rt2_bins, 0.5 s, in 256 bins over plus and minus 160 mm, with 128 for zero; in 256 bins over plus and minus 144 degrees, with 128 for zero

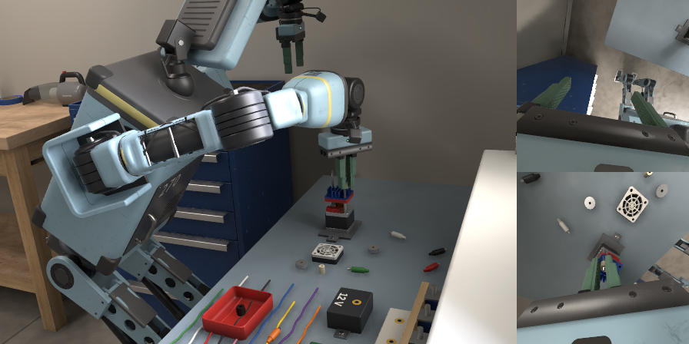R 531 24 135, -1 -1 -100, -77 -64 1, 11. L 309 416 342, 0 0 -100, 0 -100 0, 110. Base. Camera 783 -1174 599, -34 88 -33, 94 33 -9

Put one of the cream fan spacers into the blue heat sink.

0 128 128 118 128 128 128 237 128 128 128 128 128 128 0 128 128 128
